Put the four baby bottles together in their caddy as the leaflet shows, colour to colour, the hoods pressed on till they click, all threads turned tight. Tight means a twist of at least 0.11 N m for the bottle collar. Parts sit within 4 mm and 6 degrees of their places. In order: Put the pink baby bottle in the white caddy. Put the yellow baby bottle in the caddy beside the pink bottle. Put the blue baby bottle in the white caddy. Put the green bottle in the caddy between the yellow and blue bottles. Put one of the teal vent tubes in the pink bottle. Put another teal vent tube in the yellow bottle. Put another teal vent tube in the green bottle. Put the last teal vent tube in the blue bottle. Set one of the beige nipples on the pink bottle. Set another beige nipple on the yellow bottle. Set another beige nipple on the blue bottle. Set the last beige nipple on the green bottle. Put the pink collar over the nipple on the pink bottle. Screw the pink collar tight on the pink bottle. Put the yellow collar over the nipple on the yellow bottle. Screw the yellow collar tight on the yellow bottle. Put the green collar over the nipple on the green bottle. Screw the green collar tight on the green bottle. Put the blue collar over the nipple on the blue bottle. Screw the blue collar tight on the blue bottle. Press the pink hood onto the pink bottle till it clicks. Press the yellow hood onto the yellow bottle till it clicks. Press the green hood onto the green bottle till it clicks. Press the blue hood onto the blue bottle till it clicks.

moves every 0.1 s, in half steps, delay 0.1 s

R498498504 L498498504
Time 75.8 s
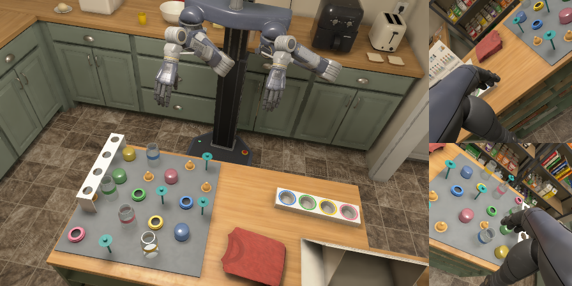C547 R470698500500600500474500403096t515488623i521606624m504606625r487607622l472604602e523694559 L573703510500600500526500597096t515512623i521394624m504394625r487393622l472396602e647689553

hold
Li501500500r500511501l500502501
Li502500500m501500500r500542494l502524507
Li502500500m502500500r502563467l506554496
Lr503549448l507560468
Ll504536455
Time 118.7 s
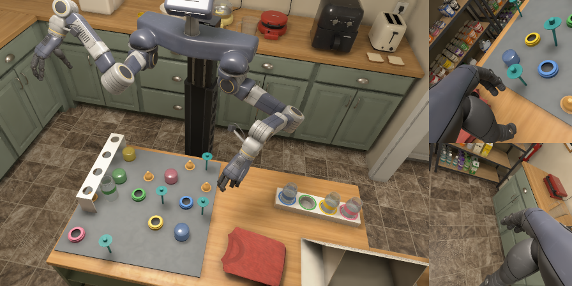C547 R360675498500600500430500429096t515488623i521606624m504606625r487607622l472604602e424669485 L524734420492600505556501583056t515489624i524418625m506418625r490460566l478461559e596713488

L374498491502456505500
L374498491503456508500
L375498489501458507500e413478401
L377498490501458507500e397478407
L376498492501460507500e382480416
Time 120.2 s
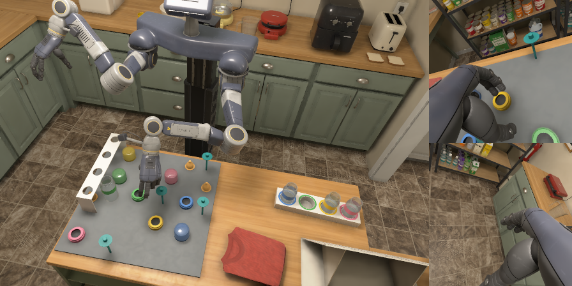C547 R360675498500600500430500429096t515488623i521606624m504606625r487607622l472604602e424669485 L451738413480598496482500598056t515489624i524418625m506418625r490460566l478461559e534704448

hold
hold
hold
L504500502
hold
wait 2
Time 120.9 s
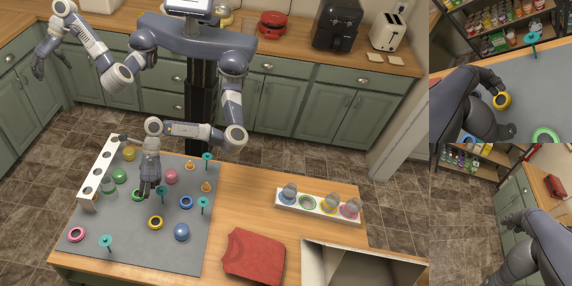C547 R360675498500600500430500429096t515488623i521606624m504606625r487607622l472604602e424669485 L452738413479598496482501598056t515489624i524418625m506418625r490460566l478461559e535704448

B500498495
B502492481
B504484464
B504479452
B504478450
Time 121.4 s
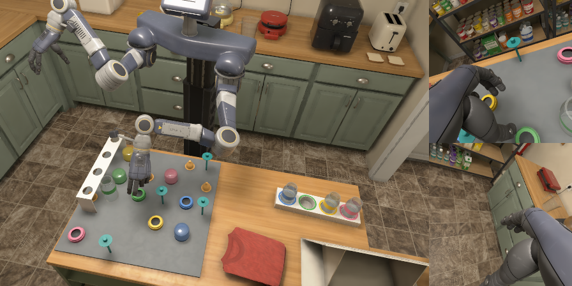C547 R349675511500600500423500436096t515488623i521606624m504606625r487607622l472604602e411669492 L433738418479598498492500600056t515489624i524418625m506418625r490460566l478461559e518704445

B504481459
B502489476
hold
hold
hold
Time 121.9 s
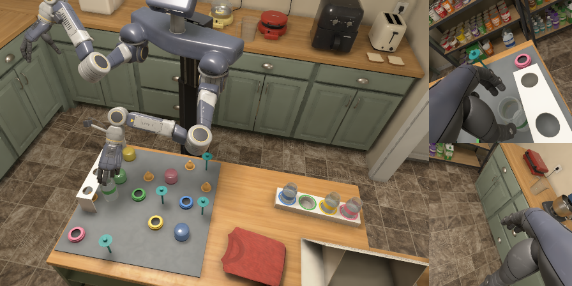C547 R339675525501600499418500442096t515488623i521606624m504606625r487607622l472604602e401669500 L415738425479598499500501600056t515489624i524418625m506418625r490460566l478461559e503704444

hold
hold
hold
hold
hold
